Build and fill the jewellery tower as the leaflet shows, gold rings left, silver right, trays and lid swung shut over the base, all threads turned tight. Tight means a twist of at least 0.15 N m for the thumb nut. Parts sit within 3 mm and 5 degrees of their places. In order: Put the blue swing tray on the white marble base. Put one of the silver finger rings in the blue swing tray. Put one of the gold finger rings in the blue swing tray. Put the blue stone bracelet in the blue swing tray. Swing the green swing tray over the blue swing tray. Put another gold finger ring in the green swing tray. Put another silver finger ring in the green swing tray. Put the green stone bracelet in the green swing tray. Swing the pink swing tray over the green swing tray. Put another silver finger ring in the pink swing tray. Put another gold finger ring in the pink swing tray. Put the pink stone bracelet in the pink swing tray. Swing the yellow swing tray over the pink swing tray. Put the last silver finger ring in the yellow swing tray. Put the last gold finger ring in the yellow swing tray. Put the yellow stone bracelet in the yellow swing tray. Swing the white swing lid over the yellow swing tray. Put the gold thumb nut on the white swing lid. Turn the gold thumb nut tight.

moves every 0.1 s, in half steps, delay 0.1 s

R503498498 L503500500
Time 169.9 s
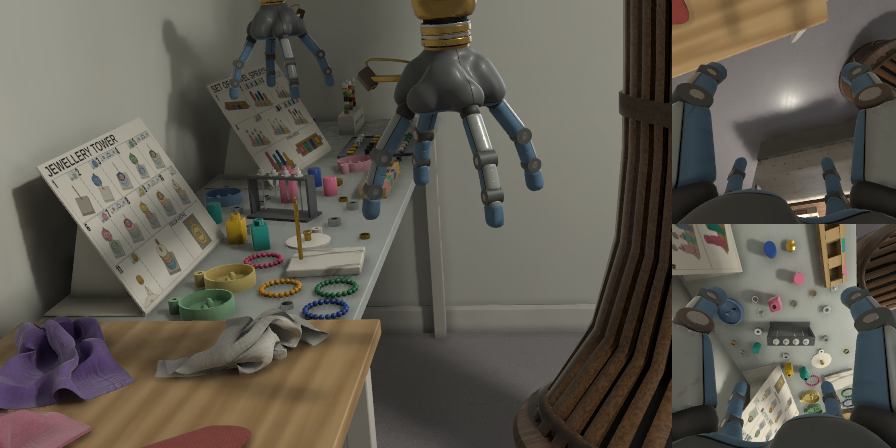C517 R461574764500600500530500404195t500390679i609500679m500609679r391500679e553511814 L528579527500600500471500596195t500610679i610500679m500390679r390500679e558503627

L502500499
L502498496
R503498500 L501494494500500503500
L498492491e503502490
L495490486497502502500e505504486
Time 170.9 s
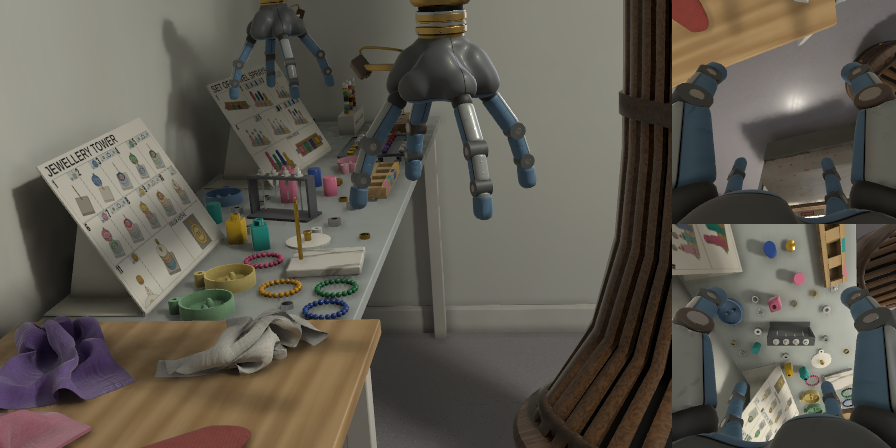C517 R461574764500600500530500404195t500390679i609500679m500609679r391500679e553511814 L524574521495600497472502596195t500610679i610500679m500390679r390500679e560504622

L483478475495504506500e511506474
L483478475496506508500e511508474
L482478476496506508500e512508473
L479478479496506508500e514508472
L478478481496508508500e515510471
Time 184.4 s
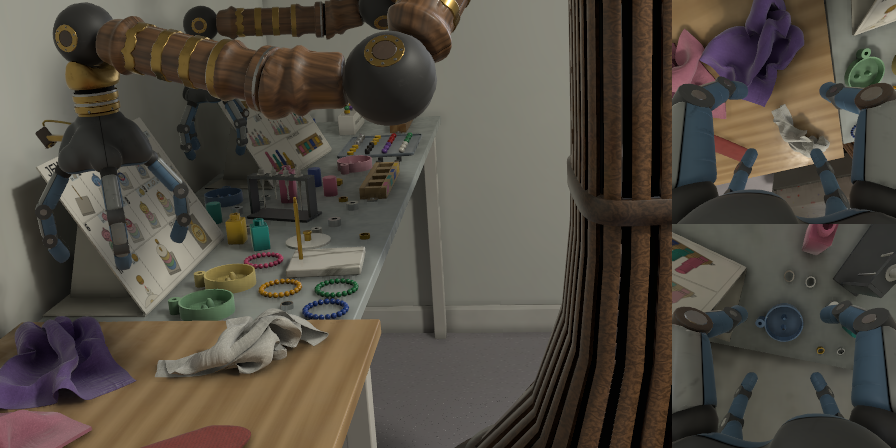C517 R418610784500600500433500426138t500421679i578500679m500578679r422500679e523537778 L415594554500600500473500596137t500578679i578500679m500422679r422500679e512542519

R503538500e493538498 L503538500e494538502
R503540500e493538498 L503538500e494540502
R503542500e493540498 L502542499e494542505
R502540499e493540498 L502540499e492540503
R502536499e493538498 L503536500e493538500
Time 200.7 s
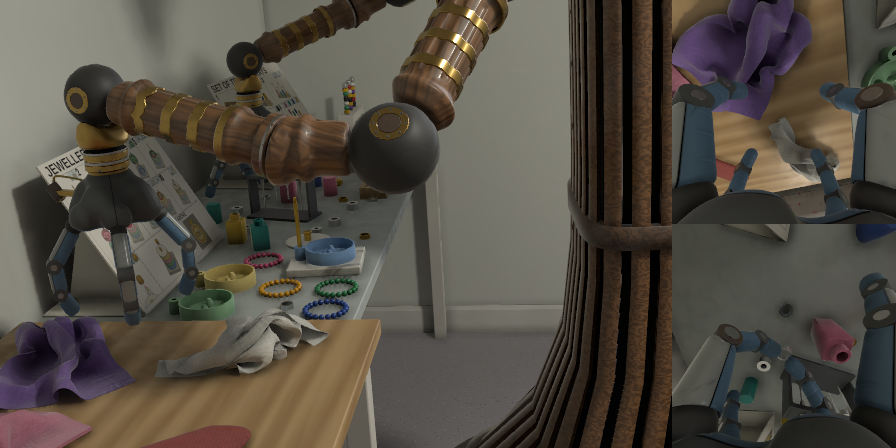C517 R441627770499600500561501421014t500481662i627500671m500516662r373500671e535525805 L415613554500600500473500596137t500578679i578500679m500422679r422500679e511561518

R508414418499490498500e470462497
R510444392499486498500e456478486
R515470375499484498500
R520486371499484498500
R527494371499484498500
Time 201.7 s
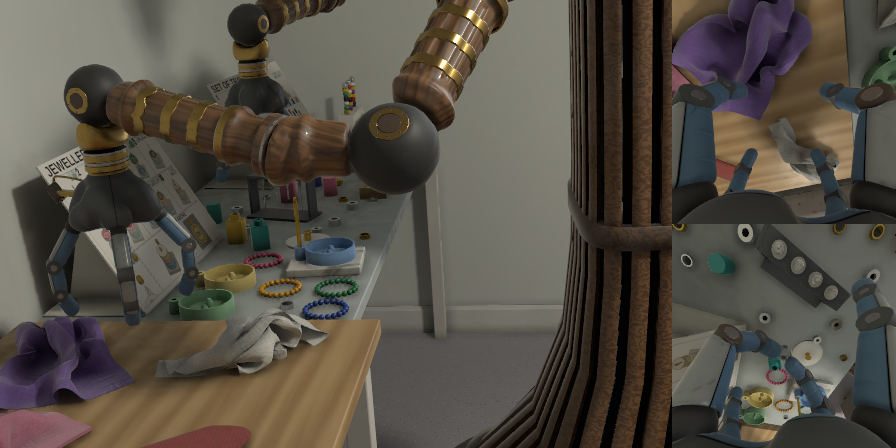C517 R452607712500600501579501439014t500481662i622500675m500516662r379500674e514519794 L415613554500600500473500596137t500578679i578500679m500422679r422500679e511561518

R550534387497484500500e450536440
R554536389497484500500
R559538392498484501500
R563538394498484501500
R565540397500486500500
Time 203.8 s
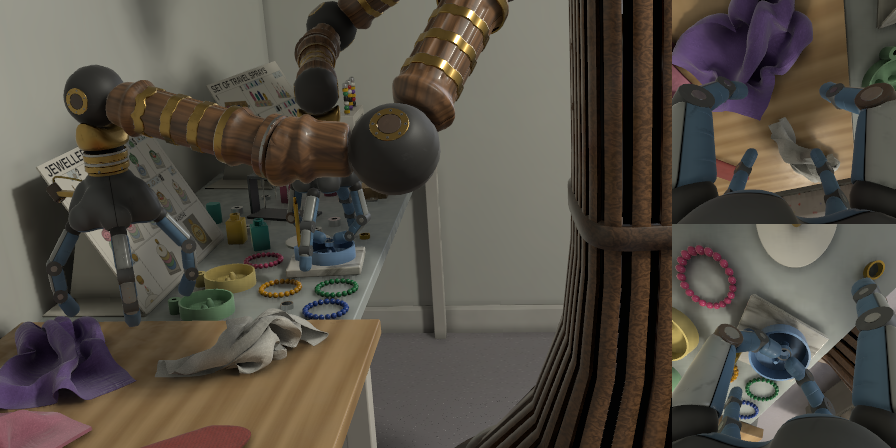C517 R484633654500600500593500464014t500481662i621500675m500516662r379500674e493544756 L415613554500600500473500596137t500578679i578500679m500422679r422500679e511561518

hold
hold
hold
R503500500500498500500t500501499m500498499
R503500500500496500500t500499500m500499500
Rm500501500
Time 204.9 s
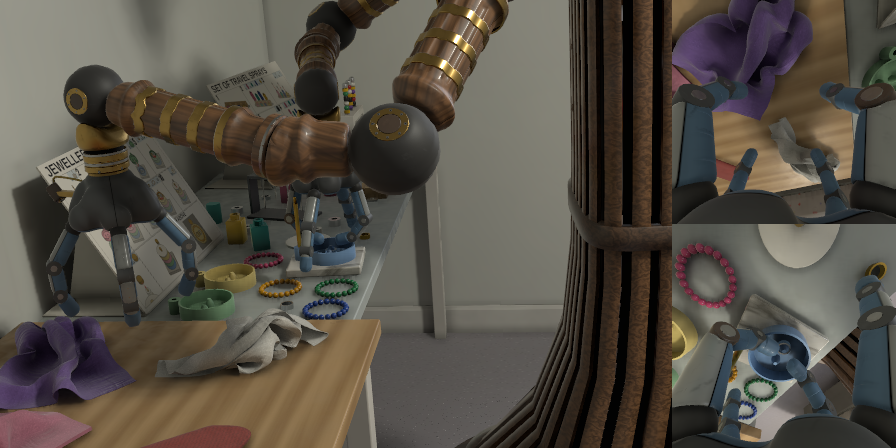C517 R484633654500600500594500466026t500475662i628500671m500521662r372500670e493544756 L415613554500600500473500596137t500578679i578500679m500422679r422500679e511561518

R518462537500484500500i510500492m500508502r490500492
R531468564500472500500i505500495
R542478588500460500500i503500497r497500497
R549490604502454499500r498500499
R547512605502454499500i507500494
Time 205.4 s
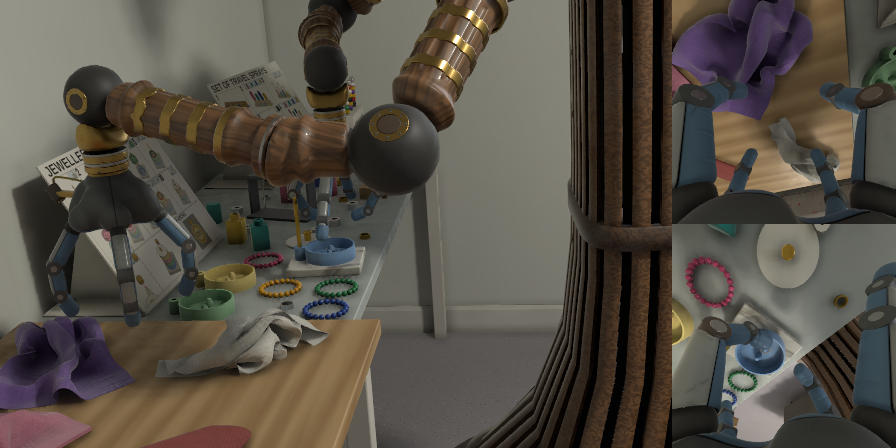C517 R490625667499600500599501486049t500466664i639500663m500534664r355500658e496534769 L415613554500600500473500596137t500578679i578500679m500422679r422500679e511561518

R543532593502460499500
R533548570502470499500i508500493
R524554547500480497500i503500497
R513544527499488498500
R507528512500494500500
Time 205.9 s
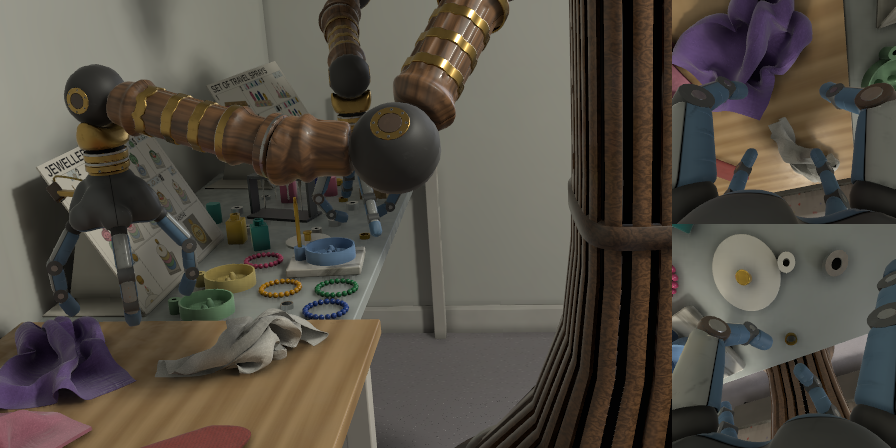C517 R499634688500600500598500519049t500466664i646500658m500534664r354500658e505525785 L415613554500600500473500596137t500578679i578500679m500422679r422500679e512561518

R504514505
hold
hold
R503498500
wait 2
R503510500t500502499m500497499
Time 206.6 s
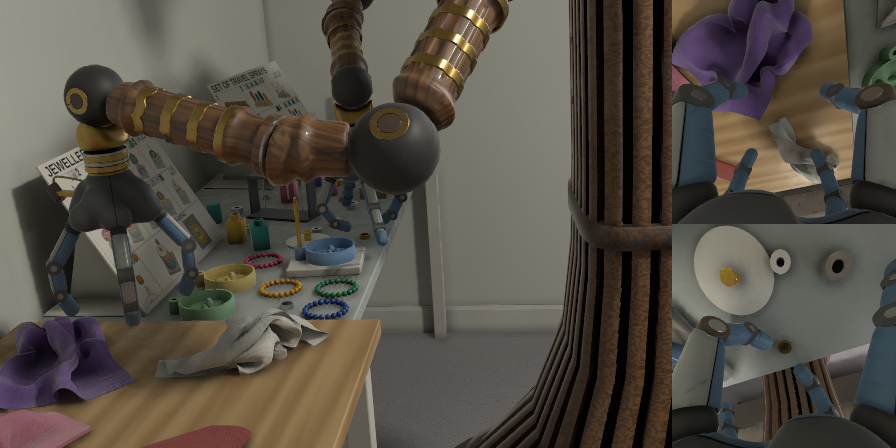C517 R500638690500600500598500522049t500466664i646500657m500534664r354500658e506526785 L415613554500600500473500596137t500578679i578500679m500422679r422500679e511561519

R506520501t500508499m500492499
R506522501t500511499m500489499
R503518500m500487499
R501512502t500505500m500488500
R501506502t500506500m500495500
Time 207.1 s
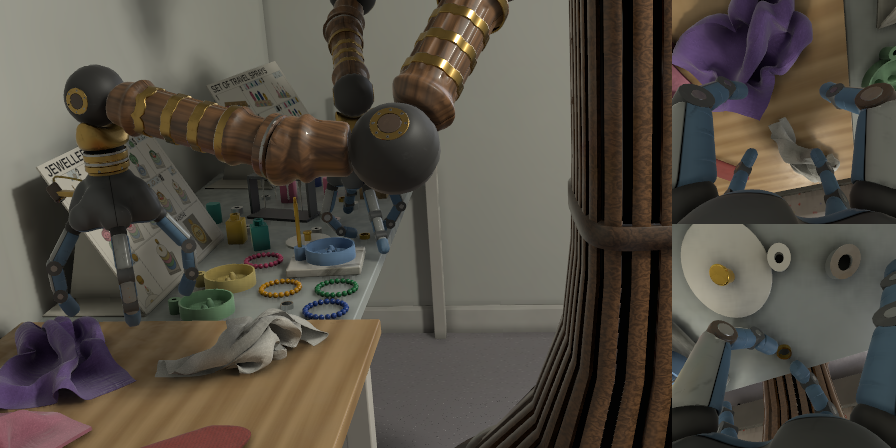C517 R500642690500600500598500522028t500476663i646500657m500524663r354500658e506529784 L415613554500600500473500596137t500578679i578500679m500422679r422500679e511561519

Rm500496500
R503500500t500506500
Rt500501499i499500501m500496498r501500501
Rt500502497i493500506m500494496r505500504
Rt500501497r507500506
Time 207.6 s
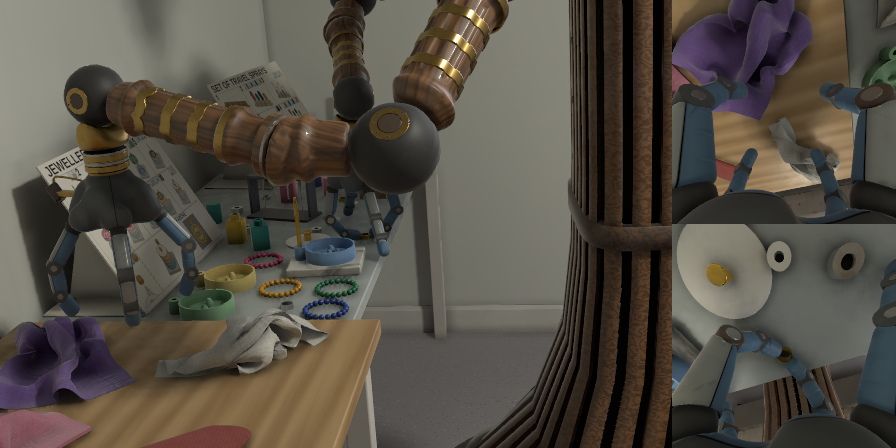C517 R500643690500600500598500522017t500482664i646500657m500518664r354500658e507529784 L415613554500600500473500596137t500578679i578500679m500422679r422500679e511561518

R501496502t500504497i492500506m500493496r508500506
R503488500t500504498i492500506m500494497r508500506
R504474495i492500506r508500506
R508458484i492500505r508500505
R512440456500502500500i492500505r508500505
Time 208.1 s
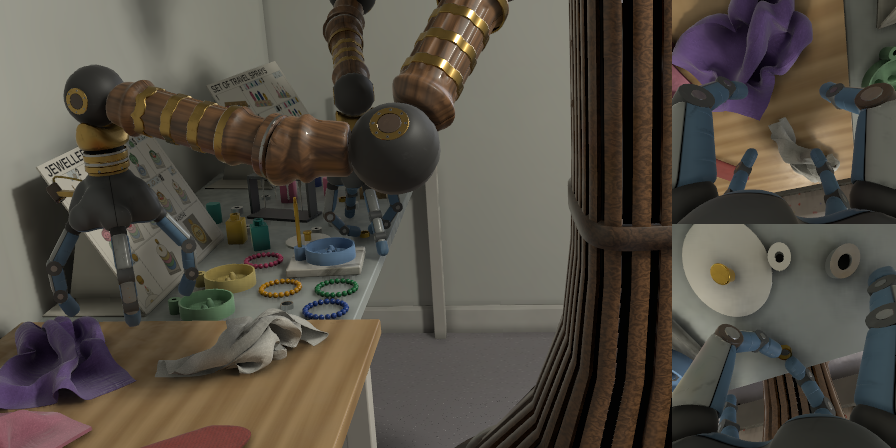C517 R501639689500600500598500522015t500482663i633500668m500516663r367500668e505527784 L415613554500600500473500596137t500578679i578500679m500422679r422500679e511561519

R514430429i492500505r507500504
R506430410500502500500i492500504r507500504
R495432401500504500500
R478434401500504500500
R460436408500504500500
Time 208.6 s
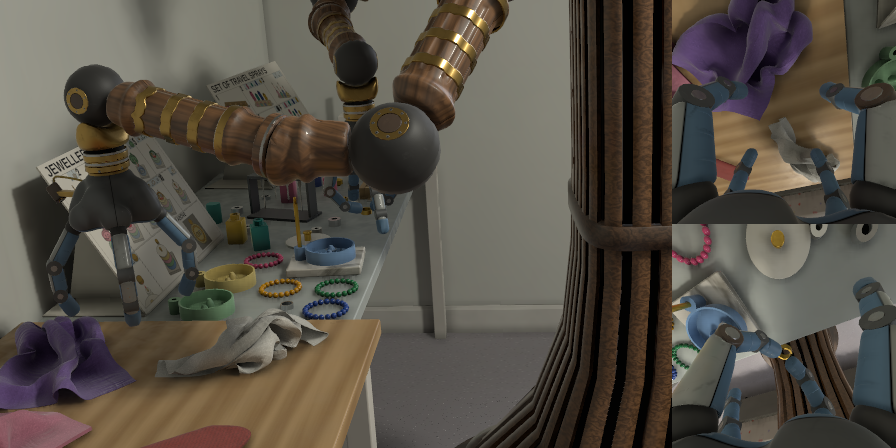C517 R501621667500600500598500519014t500482663i621500674m501516663r377500674e491528766 L415613554500600500473500596137t500578679i578500679m500422679r422500679e511561519

R441444419500504500500
R433460433500504500500
R442504454m499495497r502500501
R457548473
R476574488
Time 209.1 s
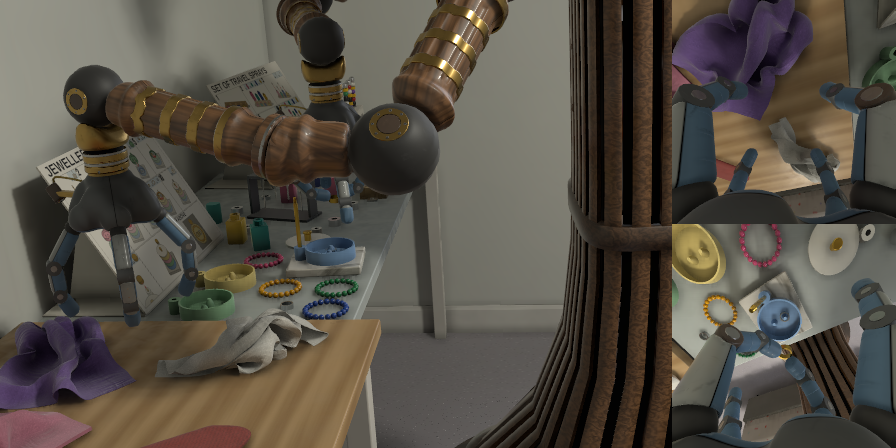C517 R486614649500600501599499516014t500482663i621500674m500516663r378500674e482527750 L415613554500600500473500596137t500578679i578500679m500422679r422500679e511561519

R490576497
R498560501
R501536502
R504516502
R502504503498502501500
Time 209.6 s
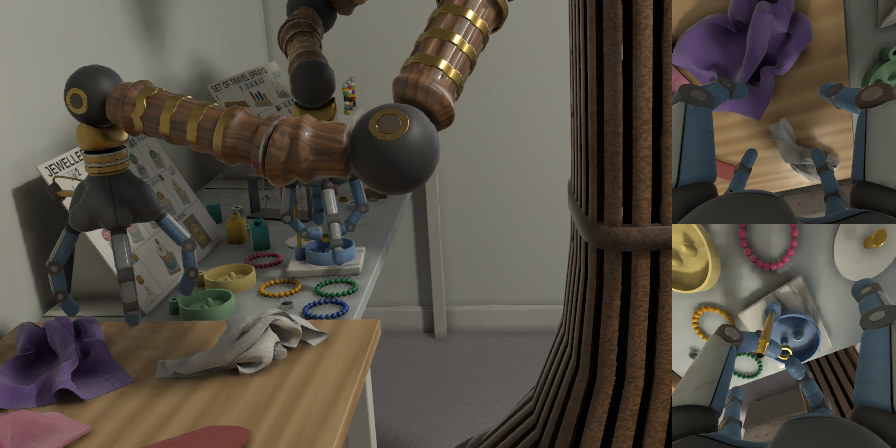C517 R483629648500600501599499516014t500482663i621500674m500516663r379500675e484534748 L415613554500600500473500596137t500578679i578500679m500422679r422500679e512561518

hold
hold
hold
R503508500
R503516500
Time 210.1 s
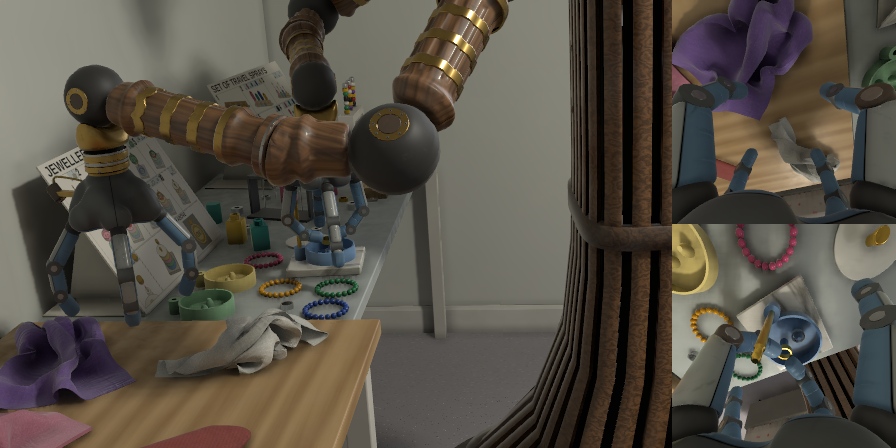C517 R483630648500600500599500515014t500482663i621500674m500516663r379500675e484534749 L415613554500600500473500596137t500578679i578500679m500422679r422500679e512561519

R503518500
R503514500
R503510500
hold
R502502503
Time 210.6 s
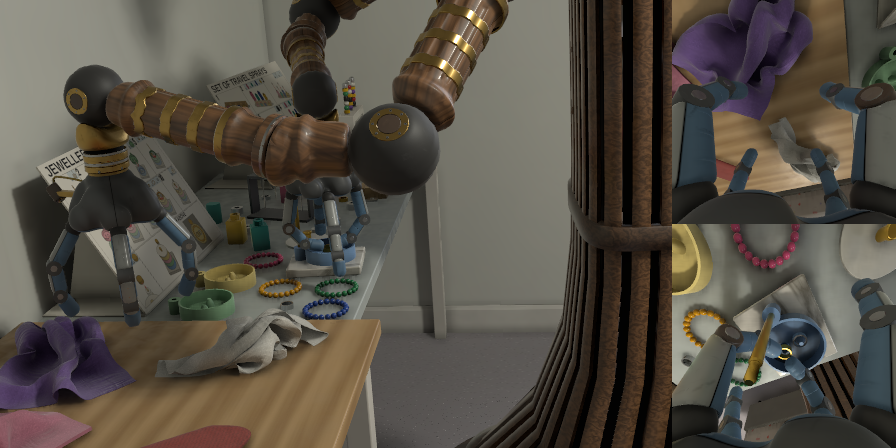C517 R483634647500600500599500515014t500482663i621500674m500516663r379500675e485537748 L415613554500600500473500596137t500578679i578500679m500422679r422500679e511561518

R502500503
hold
hold
R501498502500502500500t500501499m499497498
R501498502500504500500t500499500m500499500
Rm500501500
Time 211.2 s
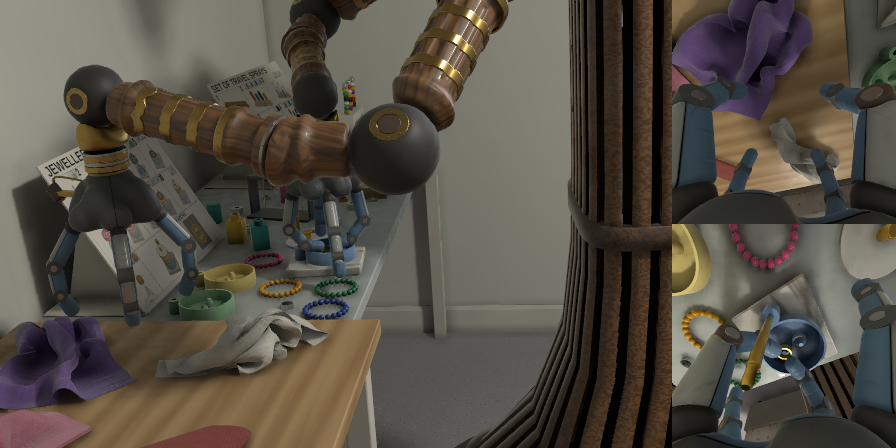C517 R483634648500600500599500514014t500481663i621500674m500515663r379500675e485537748 L415613554500600500473500596137t500578679i578500679m500422679r422500679e511561518

Rt500498500m500502500
R503496500t500496500i507500496m500507500r493500496
R503490500t500490500i516500491m500512500r485500491
R502474499500504500500t500492500i518500489m500511500r484500490
R500460490500512500500i515500489r485500489
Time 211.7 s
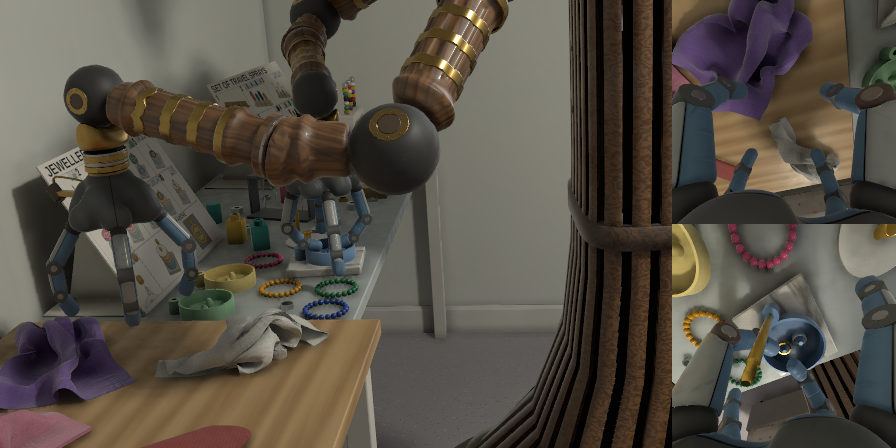C517 R483633648500600500599500513030t500474663i632500668m500524662r369500669e485536748 L415613554500600500473500596137t500578679i578500679m500422679r422500679e511561518

R498460464500530500500i510500492r489500491
R495470441500548500500r492500494
R492482423500562500500i504500497
R490492414500570500500r498500498
R491506412501574502500
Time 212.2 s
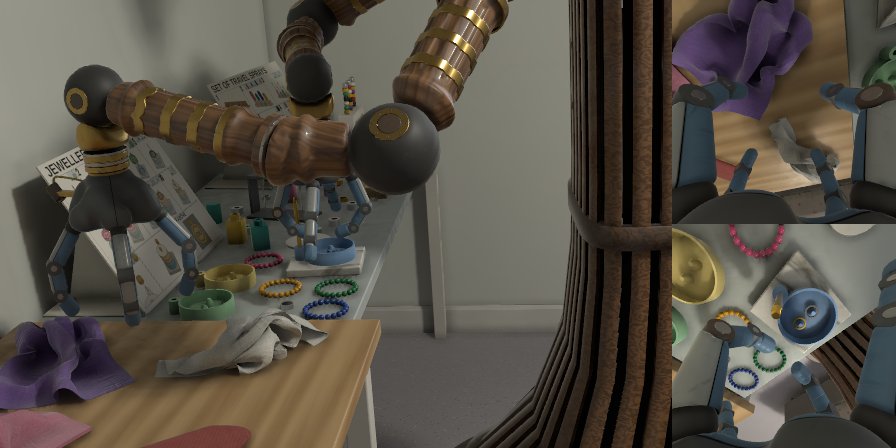C517 R482625636500600500598500479038t500471663i645500658m500528663r354500658e484541739 L415613554500600500473500596137t500578679i578500679m500422679r422500679e511561518

R492516413500574503500e506546412
R493528415500570503500e511544416
R492538420500566503500e517542419
R495542434497556502500e519538433
R494538449497544502500
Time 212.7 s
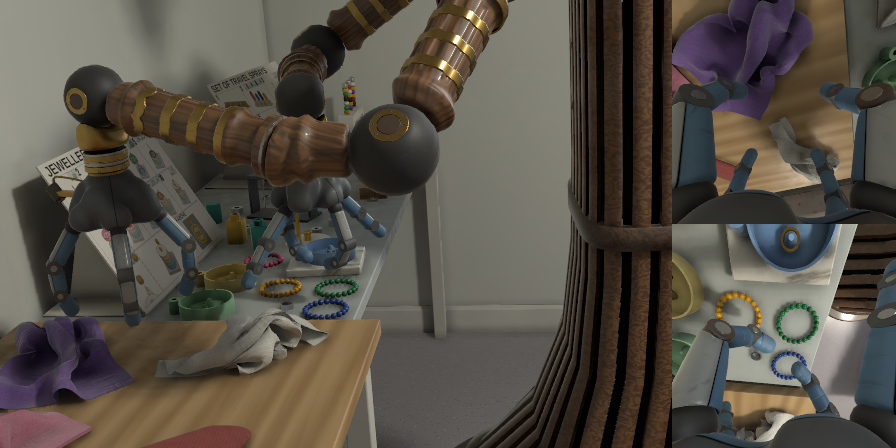C517 R479631612501600501562500422038t500471663i646500658m500528663r354500657e486553715 L415613554500600500473500596137t500578679i578500679m500422679r422500679e511561519

R496530468497528502500
R498522484498516504500
R501512494
hold
hold
